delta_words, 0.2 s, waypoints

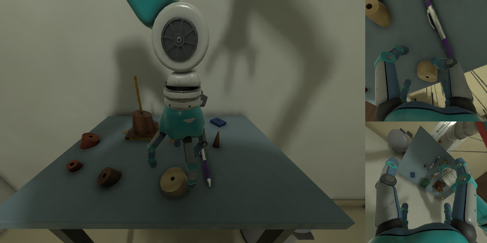R 139 -190 224, 0 100 0, -99 0 13, 126, tips 0 -73 123, 72 0 123, 0 72 123, -72 0 123. L -1 199 197, 0 100 0, 97 0 24, 68, tips 0 20 124, 51 0 123, 0 -61 123, -61 0 123. Base. Camera 241, 0 48 88, 100 0 0

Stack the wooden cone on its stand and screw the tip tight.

R right 1 down 1 L down 24 near 4 ccw 1 open 1t500499499i500500500m500500500r500500500 B500500500
